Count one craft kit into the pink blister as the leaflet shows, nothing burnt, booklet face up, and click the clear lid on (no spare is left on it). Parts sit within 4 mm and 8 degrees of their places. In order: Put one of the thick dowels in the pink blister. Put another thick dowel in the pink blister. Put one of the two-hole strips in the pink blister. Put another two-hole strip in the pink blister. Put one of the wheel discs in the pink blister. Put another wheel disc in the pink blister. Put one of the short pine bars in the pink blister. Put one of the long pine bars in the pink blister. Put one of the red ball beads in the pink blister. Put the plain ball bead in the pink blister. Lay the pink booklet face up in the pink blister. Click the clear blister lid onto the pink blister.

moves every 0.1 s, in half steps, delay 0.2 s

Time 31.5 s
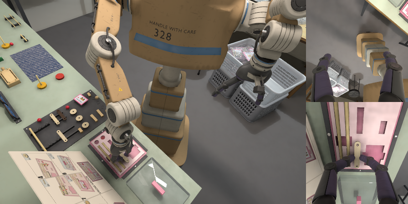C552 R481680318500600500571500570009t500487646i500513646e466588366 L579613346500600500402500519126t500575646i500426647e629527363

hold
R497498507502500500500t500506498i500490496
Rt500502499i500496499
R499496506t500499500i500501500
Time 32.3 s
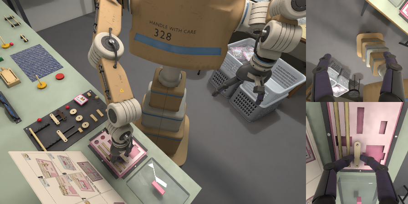C552 R481680318500600501571500570014t500485646i500515647e468588366 L579613345500600500402500519126t500575646i500426647e629527363

hold
hold
Rt500499500
hold
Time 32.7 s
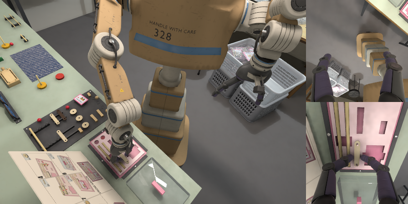C552 R481680318500600501571500570017t500483646i500517647e468588366 L579613346500600500402500519126t500575646i500426647e629527363

hold
hold
hold
R499482504
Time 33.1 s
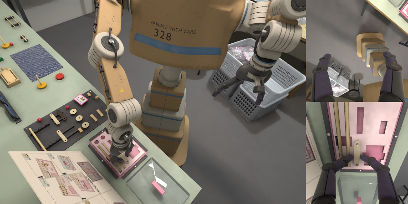C552 R481680318500600501571500570018t500482646i500517647e468588366 L579613346500600500402500519126t500575646i500426647e629527363

R495466507
R474458518
R450460532
R427472541
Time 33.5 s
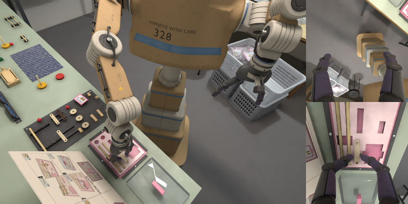C552 R480676318500600500571500570018t500482646i500517647e462584366 L579613345500600500402500519126t500575646i500426647e629527363

R416488549
R411498552e403490531
R411498552500500500500
R412498549
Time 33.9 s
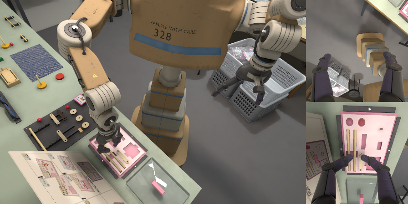C552 R465672327500600500571500570018t500482646i500517647e438580371 L579613346500600500402500519126t500575646i500426647e629527363

R414498549
R412498549
R412498549
R410498550
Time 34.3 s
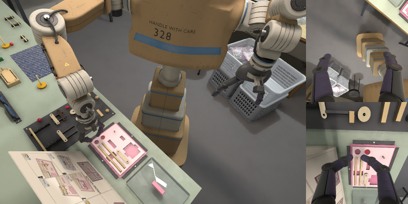C552 R445672337500600499571501570018t500482646i500517647e420579381 L578613346500600500402500519126t500575646i500426647e629527363

R410498550
R412498549
R412498549
R412496549500498500500e464488554
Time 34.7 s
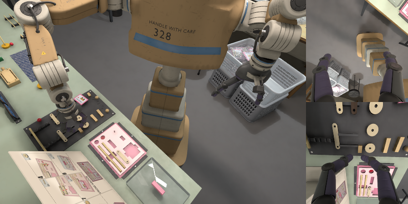C552 R429672347500600500571500570018t500482646i500517647e410578391 L578613346500600500402500519126t500575646i500426647e629527363

R416496547
R427498541
R440500533
R463504524
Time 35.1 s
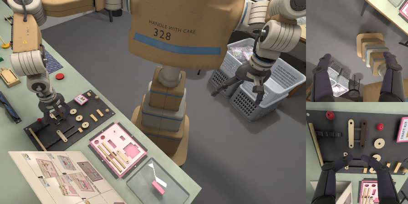C552 R409672357500600500571500571018t500482646i500517647e402576404 L578613346500600500402500519126t500575646i500426647e629527363

R482506513
R493502507
hold
R502496502
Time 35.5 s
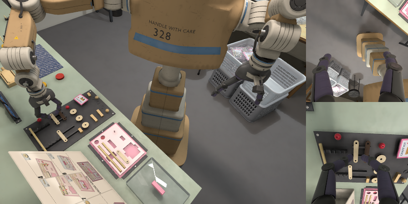C552 R400674362500600500571500571018t500482646i500517647e399577409 L578613346500600500402500519126t500575646i500426647e629527363

hold
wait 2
R504496499
R508496497
hold
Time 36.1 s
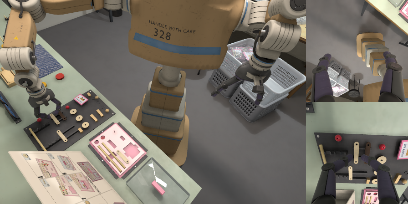C552 R400674362500600500571500571018t500482646i500517647e399577409 L578613346500600500402500519126t500575646i500426647e629527363

hold
hold
R502508502
R502520502
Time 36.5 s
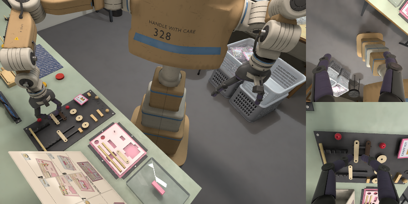C552 R400674362500600500571500571018t500482646i500517647e399577409 L578613346500600500402500519126t500575646i500426647e629527363

R502526500
R502526500
R502518502
R502508502
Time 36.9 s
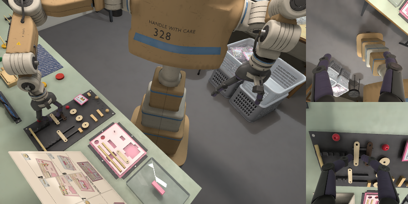C552 R400679361500600500571500571018t500482646i500517647e400579408 L578613346500600500402500519126t500575646i500426647e629527363

hold
R502498502
hold
hold
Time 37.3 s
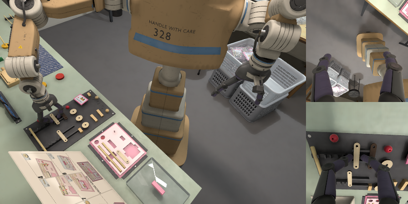C552 R400681361500600500571500571018t500482646i500517647e400581407 L578613346500600500402500519126t500575646i500426647e629527363

Rt500505500i500495500
hold
Rt500505500i500495500
Rt500501500i500499500
Rt500503498i500494497
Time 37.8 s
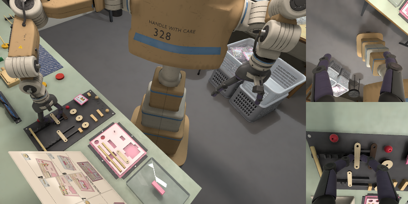C552 R400681361500600500571500571012t500486646i500514647e400581407 L578613346500600500402500519126t500575646i500426647e629527363

Rt500507497i500489495
Rt500509496i500486494
Ri500488495
hold
hold
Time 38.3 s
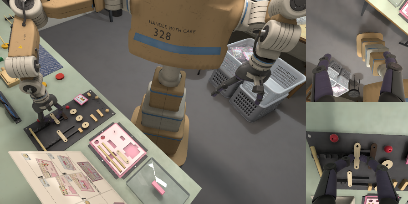C552 R400681361500600500571500571009t500487646i500513646e400581407 L578613346500600500402500519126t500575646i500426647e629527363

R502480502
R506464499
R523454491
R545454479
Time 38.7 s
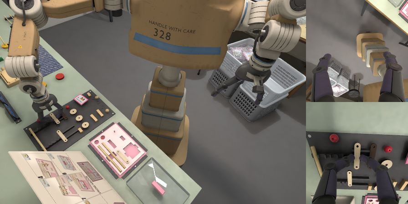C552 R400680361500600500571500571009t500487645i500513646e400580407 L578613346500600500402500519126t500575646i500426647e629527363

R570470467
R587488459
R594496454
R596498453e548502430
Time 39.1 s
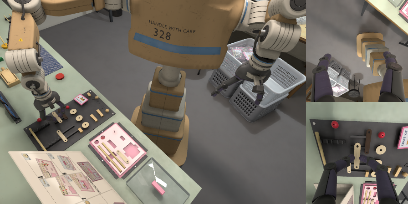C552 R411672355500600499571501571009t500487645i500513646e403577401 L578613346500600500402500519126t500575646i500426647e629527363

R594498456e553500433
R594496454
R591496456
R591496456
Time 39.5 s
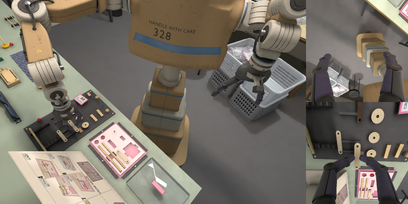C552 R431672345500600500571500571009t500487645i500513646e414578387 L578613346500600500402500519126t500575646i500426647e629527363

R594498456
R592498456
R591498456
R590498454
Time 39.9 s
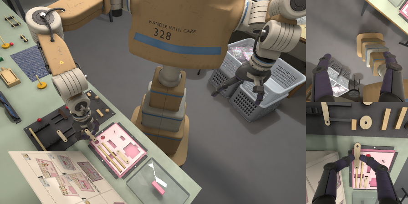C552 R451672334500600500571500571009t500487645i500513646e430580375 L578613346500600500402500519126t500575646i500426647e629527363

R590496454
R589498456
R574510465
R553522476
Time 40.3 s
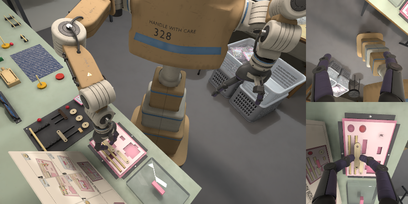C552 R471672324500600500571500571009t500487645i500513646e451581367 L579613346500600500402500519126t500575646i500426647e629527363

R527524488
R508520499
R498510502
hold
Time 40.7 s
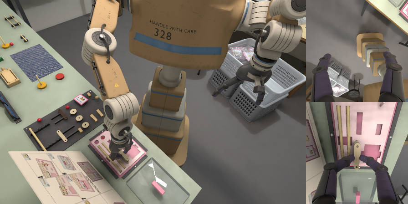C552 R481677319500600500571500571009t500487645i500513646e465586366 L579613345500600500402500519126t500575646i500426647e629527363

hold
hold
hold
hold
R495496509
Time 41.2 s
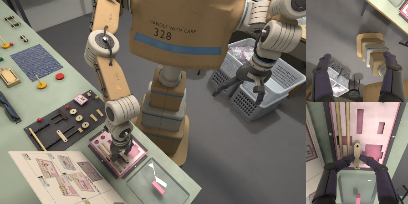C552 R481678318500600500571500571009t500487645i500513646e465586366 L579613346500600500402500519126t500575646i500426647e629527363

R493496509
hold
hold
hold
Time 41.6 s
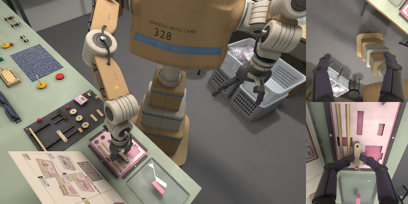C552 R480678319500600500571500571009t500487645i500513646e464586366 L579613346500600500402500519126t500575646i500426647e629527363

R499500506
R499502504
R499504504502500500500
R499506504
R499506504
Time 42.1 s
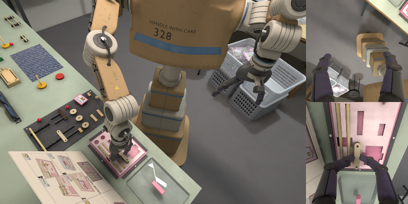C552 R480679319500600500571500571009t500487645i500513646e465587366 L579613346500600500402500519126t500575646i500426647e629527363

R499504506
R497502507
hold
hold
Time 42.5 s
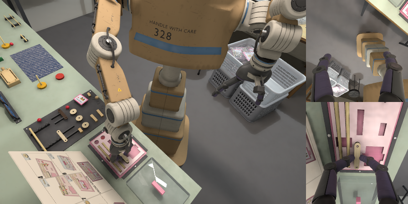C552 R480680319500600501571500571009t500487645i500513646e467588366 L579613345500600500402500519126t500575646i500426647e629527363

hold
Rt500504499i500493498
Rt500501500i500499500
Rt500498500i500502500
Rt500497500i500503500
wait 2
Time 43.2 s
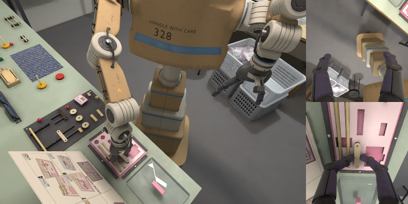C552 R480680319500600501571500571013t500485646i500514647e467588366 L579613346500600500402500519126t500575646i500426647e629527363

Ri500501500
Rt500499500i500501500
hold
Ri500501500
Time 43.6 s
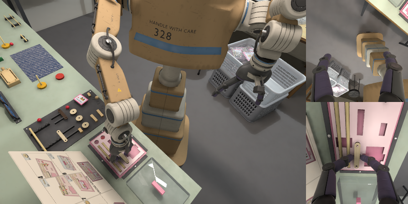C552 R480680319500600501571500571016t500483646i500516647e467588366 L579613346500600500402500519126t500575646i500426647e629527363

hold
hold
R499482504t500490500i500509500
R495466509
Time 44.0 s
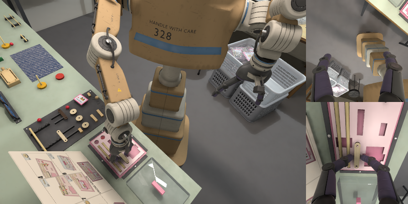C552 R480680319500600501571500571018t500483646i500517647e467588366 L579613346500600500402500519126t500575646i500426647e629527363

R477458524i500508500
R457458539e409460501
R439474554e397466515
R427490566e395476528
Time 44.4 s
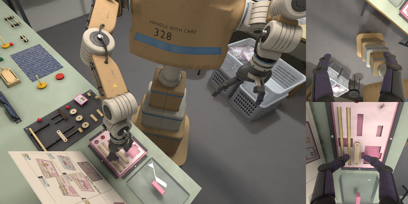C552 R477674321500600500571500571036t500473646i500525647e454582367 L579613345500600500402500519126t500575646i500426647e629527363

R425496566e404490535
R423498566
R421498568
R423498566500500500500
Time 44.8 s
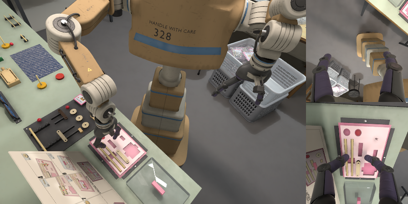C552 R462672334500600500571500571037t500473646i500526647e431578374 L579613346500600500402500519126t500575646i500426647e629527363

R423498566
R425498566
R425498566
R427498564
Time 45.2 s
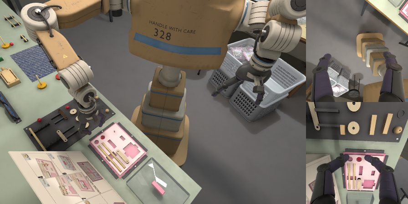C552 R445672348500600499571501571037t500473646i500526647e413578388 L578613346500600500402500519126t500575646i500426647e629527363

R436498556
R448500546e469494547
R464504532
R482506517
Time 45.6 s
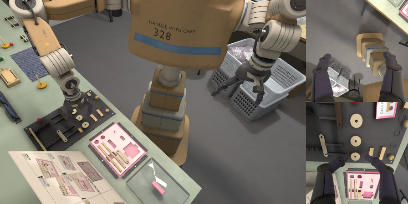C552 R430672361500600499571500571037t500473646i500526647e403577401 L578613346500600500402500519126t500575646i500426647e629527363

R495504507
hold
hold
hold
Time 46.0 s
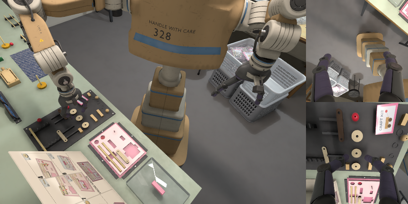C552 R426674364500600500571500571037t500473646i500526647e402577404 L578613346500600500402500519126t500575646i500426647e629527363

hold
hold
R504496499
R506496497
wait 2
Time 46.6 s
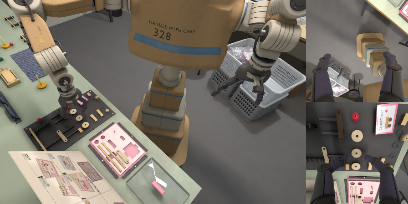C552 R427674364500600500571500571037t500473646i500526647e402577403 L578613346500600500402500519126t500575646i500426647e629527363

hold
R500510502
R500522502
R500528502
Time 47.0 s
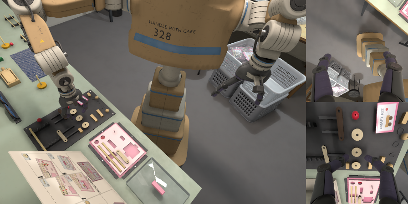C552 R427674363500600500571500571037t500473646i500526647e402577403 L578613346500600500402500519126t500575646i500426647e629527363

R500526500
R500518502498498500500
R500508502
hold
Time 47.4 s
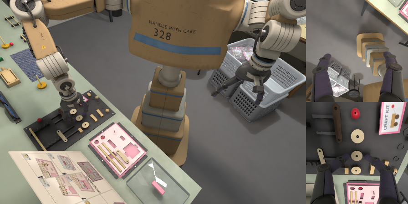C552 R427680363500600500571500571037t500473646i500526647e403581402 L578613346500600500402500519126t500575646i500426647e629527363

R502500502500500500500
hold
hold
Rt500505500i500495500
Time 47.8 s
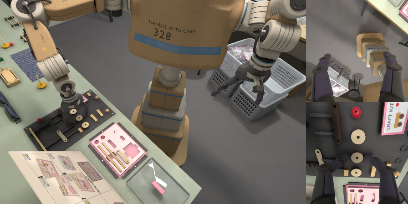C552 R427681363500600500570500571037t500473646i500526647e403581402 L578613346500600500402500519126t500575646i500426647e629527363

hold
Rt500505500i500495500
Rt500505500i500495500
Rt500501500i500499500
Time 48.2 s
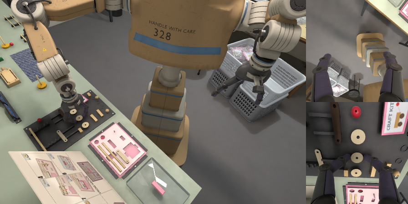C552 R427681363500600500570500571029t500477646i500523647e403581402 L578613346500600500402500519126t500575646i500426647e629527363

Rt500503499i500494498
R502496502t500506498i500489496
Rt500509497i500486495
hold
Rt500509497
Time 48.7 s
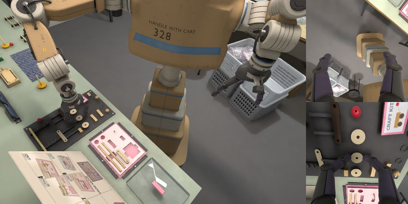C552 R427681363500600500570500571026t500478646i500520646e403581402 L578613346500600500402500519126t500575646i500426647e629527363

hold
hold
R500482502
R504464499
R523456494
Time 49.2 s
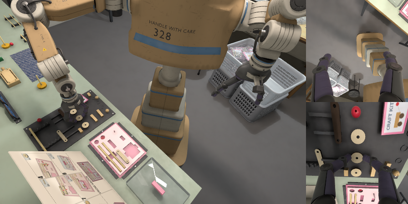C552 R427681363500600500570500571025t500479646i500520646e403581402 L578613346500600500402500519126t500575646i500426647e629527363

R544454485
R569470478
R587488471e549498432
R594496468e558500429
